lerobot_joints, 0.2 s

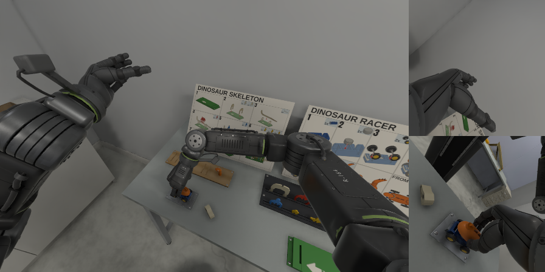R joints 72 26 -88 92 108 -67 -90, 430 17 60, 16 18 -97, -81 59 -2, 23, tips 12 19 105, 19 55 105, 5 56 105, -8 36 47, -18 35 43. L joints 57 35 -34 139 17 -74 141, 493 63 468, 52 -85 11, -85 -52 2, 81, tips 13 10 103, 18 -89 104, 3 -89 105, -11 -90 102, -24 -88 86. Torso joints 701. Base. Camera 136 -15 577, 72 -14 -68, -18 -98 0
{"right_j1.pos": 71.8, "right_j2.pos": 25.8, "right_j3.pos": -87.8, "right_j4.pos": 92.2, "right_j5.pos": 108.0, "right_j6.pos": -67.2, "right_j7.pos": -90.4, "right_grip.pos": 29, "right_thumb_x.pos": 11.9, "right_thumb_y.pos": 19.5, "right_thumb_z.pos": 104.6, "right_index_x.pos": 19.3, "right_index_y.pos": 55.1, "right_index_z.pos": 105.3, "right_middle_x.pos": 4.8, "right_middle_y.pos": 55.6, "right_middle_z.pos": 105.1, "right_ring_x.pos": -8.1, "right_ring_y.pos": 36.3, "right_ring_z.pos": 47.0, "right_little_x.pos": -18.2, "right_little_y.pos": 34.7, "right_little_z.pos": 42.7, "left_j1.pos": 57.0, "left_j2.pos": 35.1, "left_j3.pos": -34.0, "left_j4.pos": 139.3, "left_j5.pos": 16.9, "left_j6.pos": -74.1, "left_j7.pos": 141.3, "left_grip.pos": 100, "left_thumb_x.pos": 12.6, "left_thumb_y.pos": 10.3, "left_thumb_z.pos": 103.3, "left_index_x.pos": 17.8, "left_index_y.pos": -89.0, "left_index_z.pos": 104.3, "left_middle_x.pos": 3.4, "left_middle_y.pos": -89.5, "left_middle_z.pos": 105.3, "left_ring_x.pos": -10.6, "left_ring_y.pos": -90.1, "left_ring_z.pos": 102.1, "left_little_x.pos": -23.6, "left_little_y.pos": -87.9, "left_little_z.pos": 85.7, "t1.pos": 701.4, "forward.pos": 0.0, "left.pos": 0.0, "turn_left.pos": 0.0}

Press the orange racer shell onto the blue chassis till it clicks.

{"right_j1.pos": 70.6, "right_j2.pos": 25.5, "right_j3.pos": -88.2, "right_j4.pos": 91.3, "right_j5.pos": 107.2, "right_j6.pos": -66.6, "right_j7.pos": -91.3, "right_grip.pos": 10, "right_thumb_x.pos": 14.3, "right_thumb_y.pos": 37.6, "right_thumb_z.pos": 100.1, "right_index_x.pos": 18.0, "right_index_y.pos": 43.6, "right_index_z.pos": 101.5, "right_middle_x.pos": 4.5, "right_middle_y.pos": 48.4, "right_middle_z.pos": 102.0, "right_ring_x.pos": -8.2, "right_ring_y.pos": 36.4, "right_ring_z.pos": 46.9, "right_little_x.pos": -18.0, "right_little_y.pos": 34.7, "right_little_z.pos": 42.6, "left_j1.pos": 57.0, "left_j2.pos": 35.1, "left_j3.pos": -34.0, "left_j4.pos": 139.3, "left_j5.pos": 16.9, "left_j6.pos": -74.1, "left_j7.pos": 141.3, "left_grip.pos": 100, "left_thumb_x.pos": 12.6, "left_thumb_y.pos": 10.3, "left_thumb_z.pos": 103.3, "left_index_x.pos": 17.8, "left_index_y.pos": -89.0, "left_index_z.pos": 104.3, "left_middle_x.pos": 3.4, "left_middle_y.pos": -89.5, "left_middle_z.pos": 105.3, "left_ring_x.pos": -10.6, "left_ring_y.pos": -90.1, "left_ring_z.pos": 102.1, "left_little_x.pos": -23.6, "left_little_y.pos": -87.9, "left_little_z.pos": 85.7, "t1.pos": 701.4, "forward.pos": 0.0, "left.pos": 0.0, "turn_left.pos": 0.0}
